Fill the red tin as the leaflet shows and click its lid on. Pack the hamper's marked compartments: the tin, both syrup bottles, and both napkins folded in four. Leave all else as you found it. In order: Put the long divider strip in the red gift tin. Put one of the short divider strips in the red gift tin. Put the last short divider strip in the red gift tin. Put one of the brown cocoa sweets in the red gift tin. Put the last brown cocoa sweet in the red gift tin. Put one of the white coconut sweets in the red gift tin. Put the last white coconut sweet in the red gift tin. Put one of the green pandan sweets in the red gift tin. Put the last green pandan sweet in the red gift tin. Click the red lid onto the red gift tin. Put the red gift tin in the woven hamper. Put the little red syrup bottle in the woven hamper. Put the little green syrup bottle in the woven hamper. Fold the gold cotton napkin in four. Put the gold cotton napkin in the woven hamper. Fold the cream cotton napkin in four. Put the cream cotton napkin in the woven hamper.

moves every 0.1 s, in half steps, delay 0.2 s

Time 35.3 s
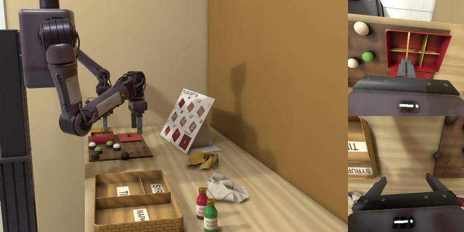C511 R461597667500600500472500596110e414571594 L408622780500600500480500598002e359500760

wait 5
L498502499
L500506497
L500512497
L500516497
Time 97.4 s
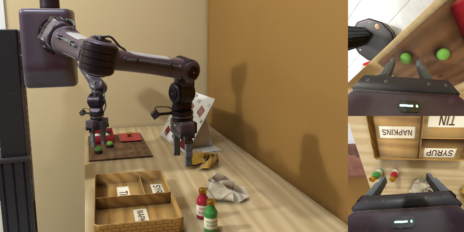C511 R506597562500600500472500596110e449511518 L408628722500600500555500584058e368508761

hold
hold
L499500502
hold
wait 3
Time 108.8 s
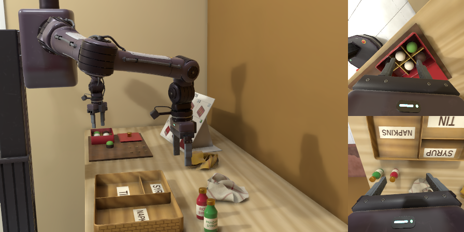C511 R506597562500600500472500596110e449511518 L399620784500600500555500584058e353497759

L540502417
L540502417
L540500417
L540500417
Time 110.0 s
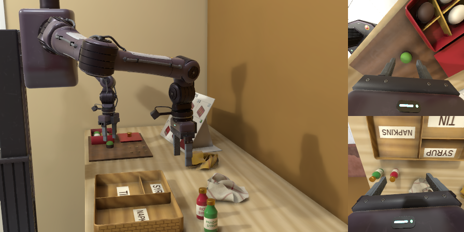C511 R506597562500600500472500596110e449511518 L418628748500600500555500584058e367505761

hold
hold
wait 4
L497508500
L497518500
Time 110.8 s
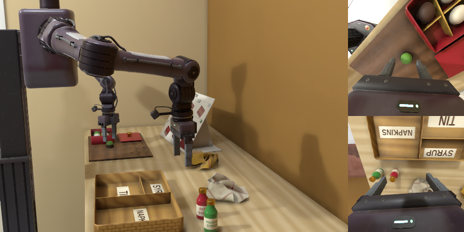C511 R506597562500600500472500596110e449511518 L418628747500600500555500584058e367505761

L498522499
L500520500
L500520500
L498518499
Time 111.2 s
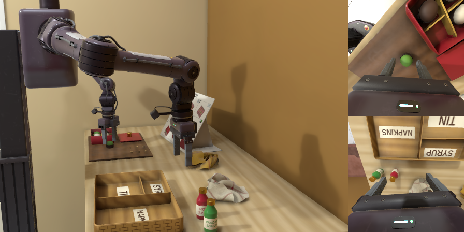C511 R506597562500600500472500596110e449511518 L418632748500600500555500584058e369507761

L497510500
hold
hold
L498498499500500500497
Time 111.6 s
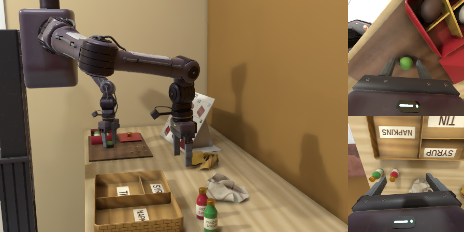C511 R506597562500600500472500596110e449511518 L418635748500600500555500584058e371509761

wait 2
L498500499500500500496
hold
L498498499501500498497
hold
L498500499500500500497
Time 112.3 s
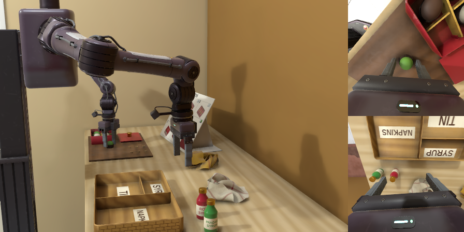C511 R506597562500600500472500596110e449511518 L418635748500600500555500584054e371509761

hold
L500498500500500500497
hold
L497498500500500500497
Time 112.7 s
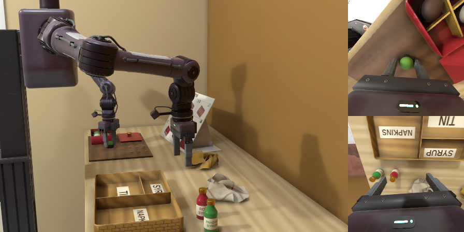C511 R506597562500600500472500596110e449511518 L418635748500600500555500584048e371509761

hold
L498500499500500500497
hold
L498500499500500500497
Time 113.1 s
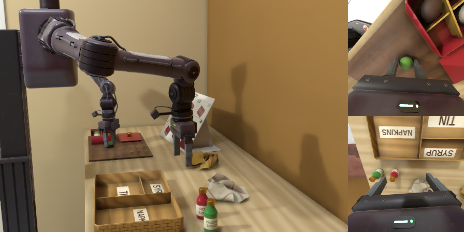C511 R506597562500600500472500596110e449511518 L418635748500600500555500584040e371509761

hold
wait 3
L498486499
L498470499
L499452502
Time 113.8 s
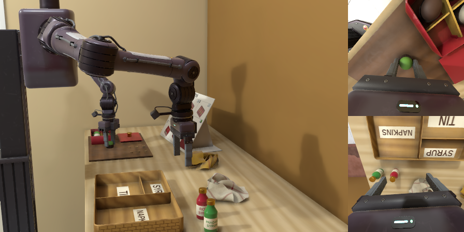C511 R506597562500600500472500596110e449511518 L418634747500600500555500584039e370508761

L497442503
L495440509
L491444521
L484462544
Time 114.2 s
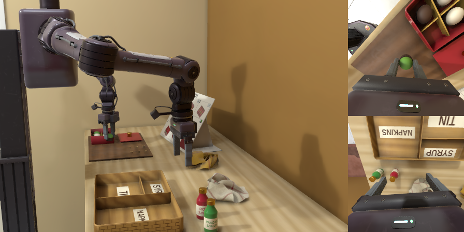C511 R506597562500600500472500596110e449511518 L418624748500600500555500584039e365505761

L478482567
L474496579
L474502579
L477508569
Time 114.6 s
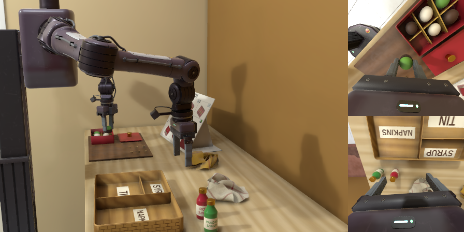C511 R506597562500600500472500596110e449511518 L414618762500600500555500584039e357499760

L482514553
L490518528
L496518507
hold
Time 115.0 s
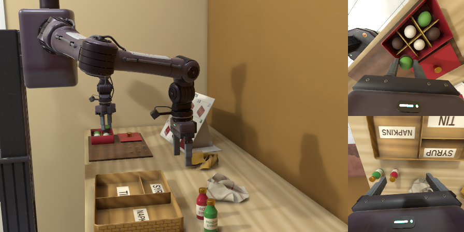C511 R506596562500600500472500596110e449511518 L410620773500600500555500584039e357499760

L498502499
hold
hold
hold
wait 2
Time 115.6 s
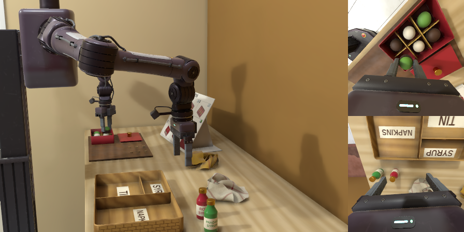C511 R506597562500600500472500596110e449511518 L410622774500600500555500584039e359500760

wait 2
L498504499
L498510499
L498516499
L498520499
L498524499
L497522500
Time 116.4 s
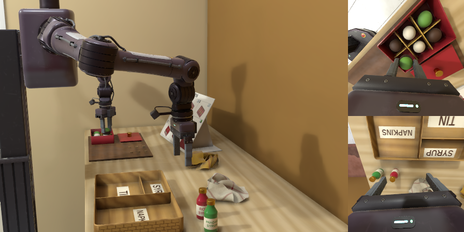C511 R506597562500600500472500596110e449511518 L410624774500600500555500584039e360501760

L500518500
L498512499
L498506499
hold
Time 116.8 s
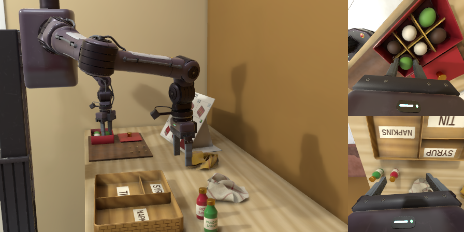C511 R506597562500600500472500596110e449511518 L410629774500600500555500584039e363504761

hold
hold
L498498499500500500505
hold
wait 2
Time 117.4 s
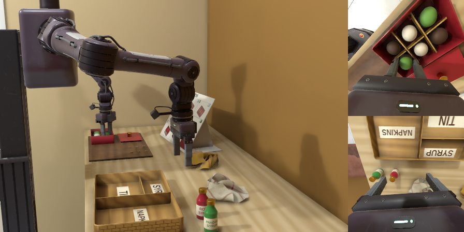C511 R506597562500600500472500596110e449511518 L410630774500600500555500584039e363504761

hold
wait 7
L498486499
L498472499
L503456503
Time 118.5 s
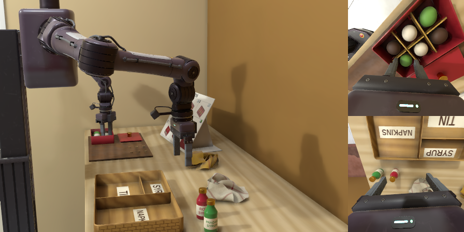C511 R506597562500600500472500596110e449511518 L410630774500600500555500584044e363504761

L511448509
L535462524
L561486540
L574500548e572526510
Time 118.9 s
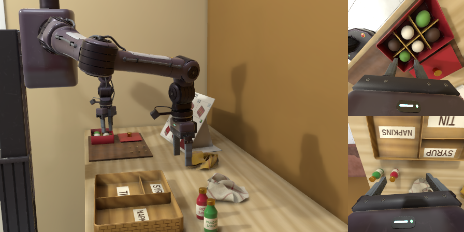C511 R506597562500600500472500596110e449511518 L412622775500600500555500584044e359501760

L576502550
L575498551
L564504545
L549516532501500498500
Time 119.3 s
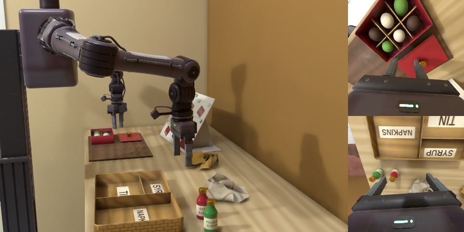C511 R506597562500600500472500596110e449511518 L429621786500600500555500584044e376507762

L529528519
L509530508
L502522501
L498512499
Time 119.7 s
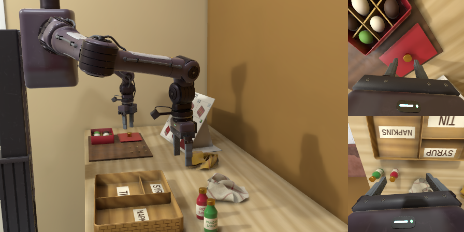C511 R506597562500600500472500596110e449511518 L438625793500600500555500584044e387512760

hold
L497498497
hold
hold
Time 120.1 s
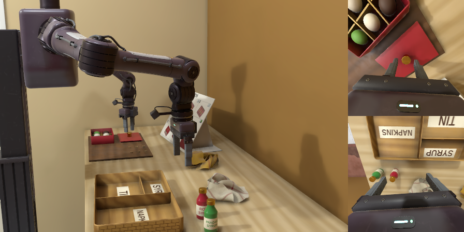C511 R506597562500600500472500596110e449511518 L438628793500600500555500584044e388513760

hold
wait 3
L498508499
L498518499
L498522499
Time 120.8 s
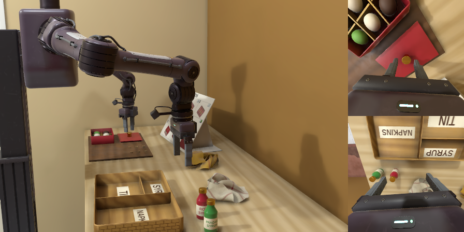C511 R506597562500600500472500596110e449511518 L438628793500600500555500584044e388513760

L500522500
L498522499
L498520499
hold
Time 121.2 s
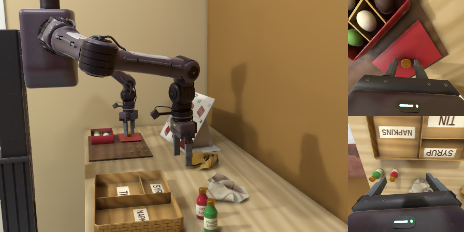C511 R506597562500600500472500596110e449511518 L438633793500600500555500584044e391516758

L498502499
hold
hold
L498498499500500500492
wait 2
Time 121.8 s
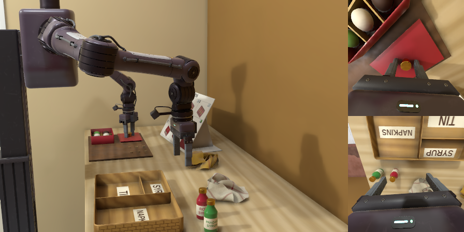C511 R506597562500600500472500596110e449511518 L438635793500600500555500584044e392518758

hold
L497498497500500500492
hold
L498498499500500500492
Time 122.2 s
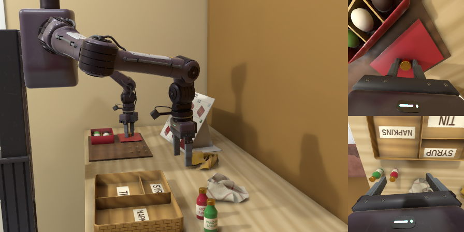C511 R506597562500600500472500596110e449511518 L438635793500600500555500584029e392518758

hold
hold
hold
L498486499500500500492
L498472499
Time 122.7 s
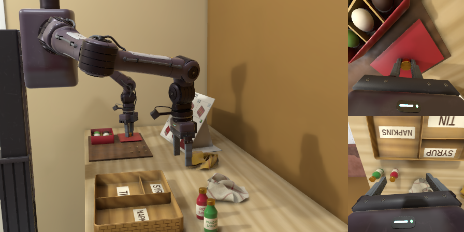C511 R506597562500600500472500596110e449511518 L438635793500600500555500584026e392518758

L498458499
L496450499
L494444498
L488446495
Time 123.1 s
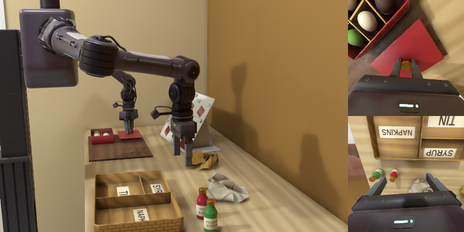C511 R506597562500600500472500596110e449511518 L438630793500600500555500584026e390515759

L466462490
L445478485
L432490485
L427496484
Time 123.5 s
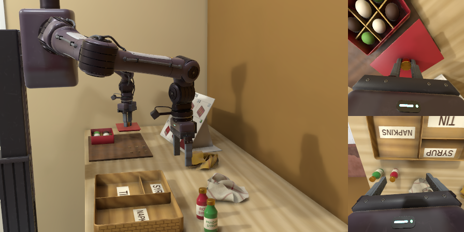C511 R506597562500600500472500596110e449511518 L435620792500600500555500584026e381509761

L427498484
L429500483
L429498483
L430498484
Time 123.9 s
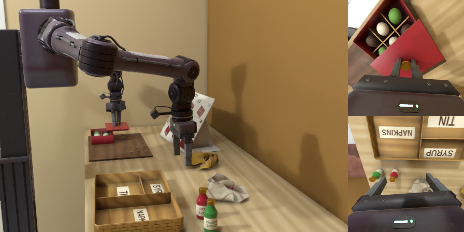C511 R506596562500600500472500596110e449511518 L420619789500600500555500584026e367504761

L437502485
L446506487
L468510492
L488510495
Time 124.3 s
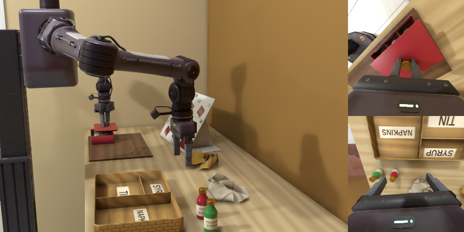C511 R506596562500600500472500596110e449511518 L405619786500600500555500584026e357499760

L500506497
hold
hold
hold
